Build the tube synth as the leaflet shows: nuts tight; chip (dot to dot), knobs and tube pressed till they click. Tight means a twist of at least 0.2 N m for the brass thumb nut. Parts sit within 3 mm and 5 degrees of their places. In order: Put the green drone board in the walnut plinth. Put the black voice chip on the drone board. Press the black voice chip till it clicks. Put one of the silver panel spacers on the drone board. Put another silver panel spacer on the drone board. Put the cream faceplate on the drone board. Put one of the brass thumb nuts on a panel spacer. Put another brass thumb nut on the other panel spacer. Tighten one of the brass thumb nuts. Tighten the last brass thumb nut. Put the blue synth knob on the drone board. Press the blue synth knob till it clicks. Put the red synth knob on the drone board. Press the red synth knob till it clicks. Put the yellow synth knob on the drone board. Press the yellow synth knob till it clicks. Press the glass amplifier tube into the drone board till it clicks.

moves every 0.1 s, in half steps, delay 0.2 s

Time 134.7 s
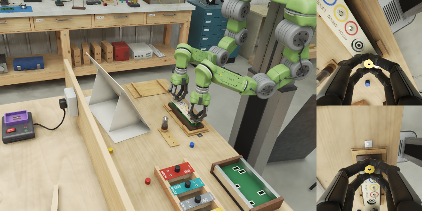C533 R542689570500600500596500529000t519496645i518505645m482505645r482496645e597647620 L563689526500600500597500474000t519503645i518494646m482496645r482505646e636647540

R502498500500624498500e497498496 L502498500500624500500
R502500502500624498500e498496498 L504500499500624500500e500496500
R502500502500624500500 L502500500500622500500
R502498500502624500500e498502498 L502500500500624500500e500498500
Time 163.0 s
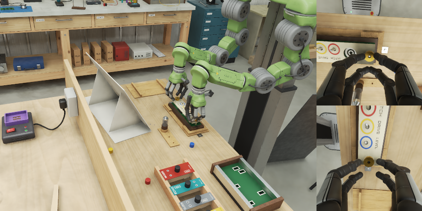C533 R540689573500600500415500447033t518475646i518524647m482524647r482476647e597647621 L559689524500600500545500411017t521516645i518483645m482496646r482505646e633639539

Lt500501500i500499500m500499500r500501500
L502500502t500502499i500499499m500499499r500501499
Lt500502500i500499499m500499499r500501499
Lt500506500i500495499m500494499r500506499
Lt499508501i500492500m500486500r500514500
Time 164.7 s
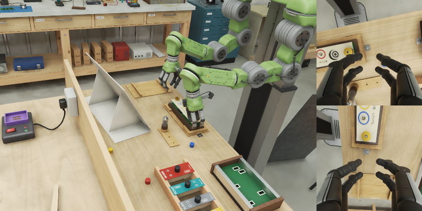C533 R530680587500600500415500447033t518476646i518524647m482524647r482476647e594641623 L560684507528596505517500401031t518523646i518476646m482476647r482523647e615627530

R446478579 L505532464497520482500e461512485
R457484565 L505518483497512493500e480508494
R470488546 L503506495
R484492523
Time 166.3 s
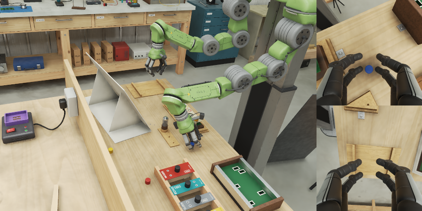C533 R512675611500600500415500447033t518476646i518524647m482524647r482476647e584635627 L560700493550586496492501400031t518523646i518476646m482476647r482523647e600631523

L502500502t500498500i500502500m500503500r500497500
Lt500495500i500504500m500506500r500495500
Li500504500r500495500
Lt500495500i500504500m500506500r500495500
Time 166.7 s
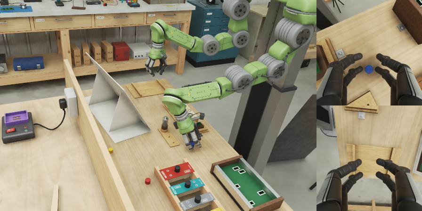C533 R512675611500600500415500447033t518476646i518524647m482524647r482476647e584634627 L560700493550587496492500400030t518523646i518477646m482477647r482523647e600632523

Lt500495500i500504500m500506500r500495500
Li500504500m500506500r500495500
Lt500495500i500504500m500501499r500499499
Lt500495500i500504500m500501499r500500499
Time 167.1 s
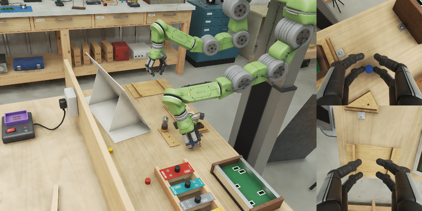C533 R512675611500600500415500447033t518476646i518524647m482524647r482476647e584634627 L560700493550587496492500400021t518518646i518481646m482482647r482518647e600632523

Li500504500
Lt500495500i500504500
Lt500496500i500505500m500501500
Lt500495500i500505500
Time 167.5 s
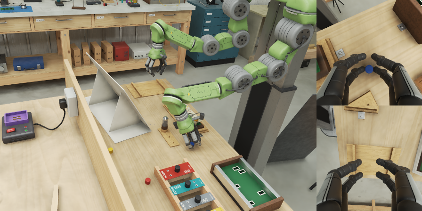C533 R512675611500600500415500447033t518476646i518524647m482524647r482476647e584634627 L560700493550587496492500400009t518511646i518486646m482483647r482518647e600632523

Lt500496500i500505500
Li500505500
Li500505500
Lt500497499i500504498m500505499r500495499
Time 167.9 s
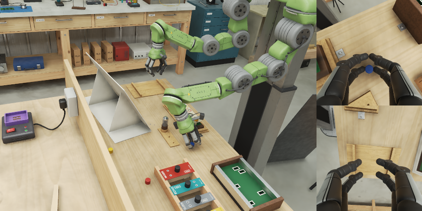C533 R512675611500600500415500447033t518476646i518524647m482524647r482476647e584634627 L560700493550587496492500400000t518506647i518491647m482483647r482518647e600632523

R502500500500496500500 L502494500t500497498i500504497m500506498r500495498
R502500500500480500500 L503476504498502500500i500504497
R502498500500462500500 L502452510498504500500
R502498502500438500500 L500428533500512500500t500497499
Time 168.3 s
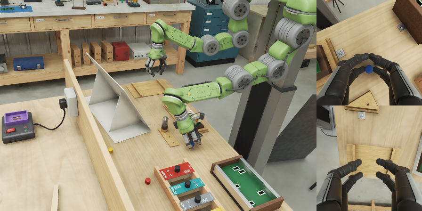C533 R512675611500600500416500445033t518476646i518524647m482524647r482476647e584634627 L560699493550587496491500400000t518505646i518492646m482484647r482517646e600631523

R502498502500420500500 L498412553502520500500
R502498502500410502500 L498418576500526498500
R502498502500408502500 L497434590500532498500
R502500502500410500500e498500498 L496462607502538498500
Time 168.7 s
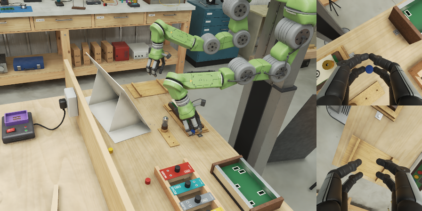C533 R512675611500600500451500413033t518476646i518524647m482524647r482476647e584632627 L559685501548587490481500402000t518505646i518492646m482484646r482517646e603624527

R500498500500414500500 L494484619502542498500
R500498500500430500500 L493498625502546498500
R502498500500450500500e496502499 L493498627502546498500
R502498500500472500500 L495502623502544498500t500498499
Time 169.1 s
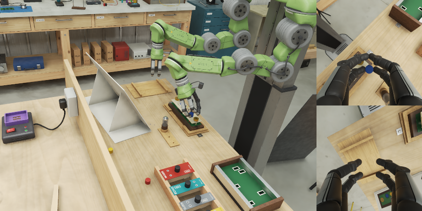C533 R511675611500600500512500401033t518476646i518524647m482524647r482476647e585631627 L558678523544587477454499411000t518505646i518492646m482484646r482517646e607618539

L495504615502542500500i500504499
L497506592502534500500
L500506565502524500500
L500504533
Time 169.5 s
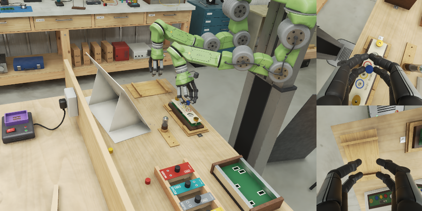C533 R511675611500600500530500404033t518476646i518524647m482524647r482476647e584631627 L556678547535586464429500430000t518505646i518492646m482484646r482517646e609619552

L500500510
L502498500500500502500
hold
L504500499500500500500i500503498
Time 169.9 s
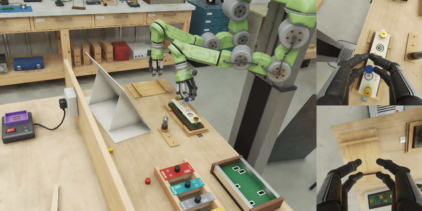C533 R511675611500600500529500404033t518476646i518524647m482524647r482476647e584631627 L555679553532587462424500435000t518505646i518492647m482484646r482517646e609620556

hold
hold
hold
hold
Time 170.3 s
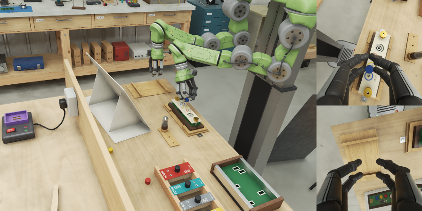C533 R511675611500600500529500404033t518476646i518524647m482524647r482476647e584631627 L556679554532587462424500436000t518505646i518492646m482484646r482517646e609620556

R504498497
R506498497 L504498497
hold
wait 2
L492506514
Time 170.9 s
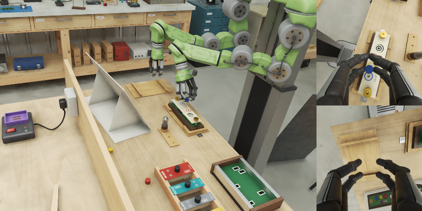C533 R512675611500600500529500404033t518476646i518524647m482524647r482476647e585631627 L556679553532587462424500436000t518505646i518492646m482484646r482517646e610620556

L482512526
L482516526
L487516519
L496516509
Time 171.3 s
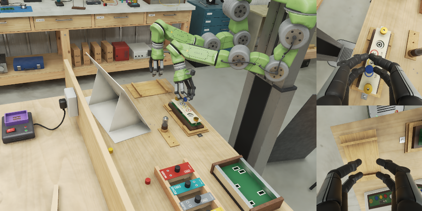C533 R512675611500600500529500404033t518476646i518524647m482524647r482476647e585631627 L554680556532586462424500436000t518505646i518492646m482484646r482517646e607621557

L500516502
L504518499
L504516499t500497499i500504499
R502498500 L504510499
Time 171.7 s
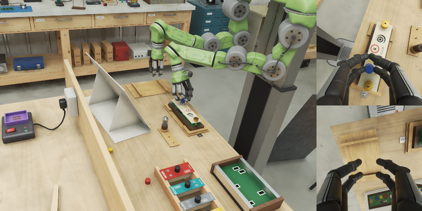C533 R512675611500600500529500404033t518476646i518524647m482524647r482476647e585631627 L551684559533586462424500436000t518505646i518492646m482484646r482517646e605623559

hold
hold
Lt500498499i500504498
hold
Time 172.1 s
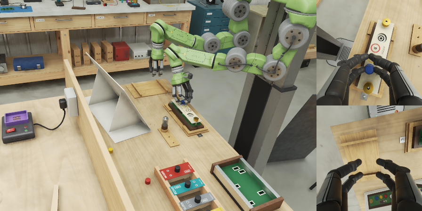C533 R512675611500600500529500404033t518476646i518524647m482524647r482476647e585631627 L552687559532586462424500436000t518505646i518492646m482484646r482517646e605625559

hold
Lt500503499i500499499m500502499r500498499
Lt500512500i500491500m500497500r500502500
Lt500516500i500487500m500495500r500504500
Lt500513501i500488501m500495500r500504501
hold
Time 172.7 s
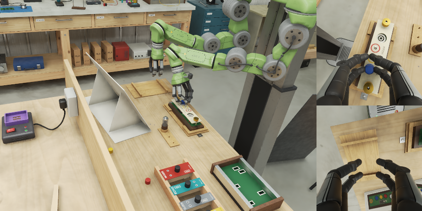C533 R512675611500600500529500404033t518476646i518524647m482524647r482476647e585631627 L552687559532587462424500436002t518508646i518491646m482483646r482518646e605625559

hold
hold
L502494500
L502478498
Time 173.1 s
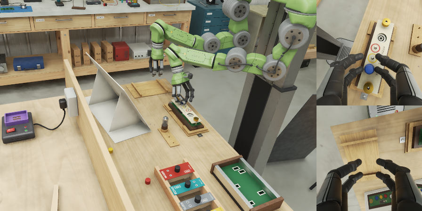C533 R512675611500600500529500404033t518476646i518524647m482524647r482476647e585631627 L552687559532587462424500436026t518521647i518479646m482479646r482522647e605625559

L502464498
L504472497
hold
hold
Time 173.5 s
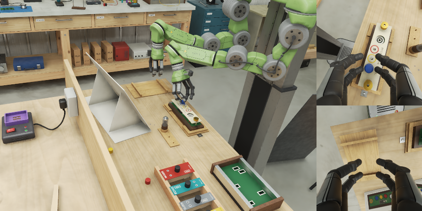C533 R512675611500600500529500404033t518476646i518524647m482524647r482476647e585631627 L551682558532587462423500436026t518521647i518479646m482478646r482522647e605622559

Lt500499500r500499500
Lt500495500i500505500m500504500r500495500
hold
Lt500495500m500504500r500495500
Lt500495500i500505500m500504500r500494500
